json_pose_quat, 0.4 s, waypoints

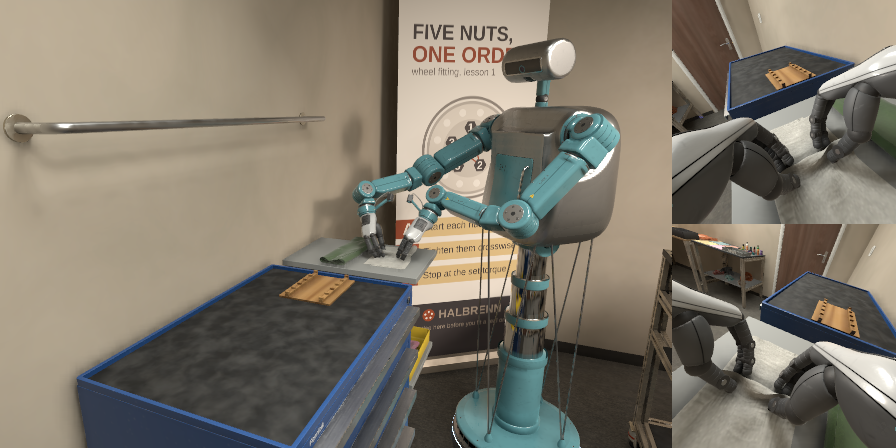R 534 -72 978, -43 12 -90, 59 79 -17, 13, tips 15 33 124, 21 61 125, 5 60 123. L 477 -35 979, 27 -36 -89, -60 -79 14, 13, tips 15 -32 124, 21 -61 125, 4 -60 124. Base. Camera 1006 1284 1439, -22 -94 -24, -97 23 -1
{"right": {"position": [0.534, -0.072, 0.978], "rotation": [0.227, -0.326, -0.918, 0.014], "gripper": 0.013, "thumb": [0.015, 0.033, 0.124], "index": [0.021, 0.061, 0.125], "middle": [0.005, 0.060, 0.123]}, "left": {"position": [0.477, -0.035, 0.979], "rotation": [0.134, 0.927, -0.296, 0.187], "gripper": 0.013, "thumb": [0.015, -0.032, 0.124], "index": [0.021, -0.061, 0.125], "middle": [0.004, -0.060, 0.124]}, "base": [0.000, 0.000, 0.000]}

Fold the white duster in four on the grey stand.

{"right": {"position": [0.534, -0.073, 0.975], "rotation": [0.222, -0.320, -0.921, -0.014], "gripper": 0.004, "thumb": [0.016, 0.041, 0.122], "index": [0.021, 0.056, 0.124], "middle": [0.004, 0.061, 0.124]}, "left": {"position": [0.475, -0.037, 0.975], "rotation": [0.126, 0.928, -0.296, 0.188], "gripper": 0.030, "thumb": [0.015, -0.027, 0.124], "index": [0.021, -0.066, 0.125], "middle": [0.003, -0.077, 0.127]}}
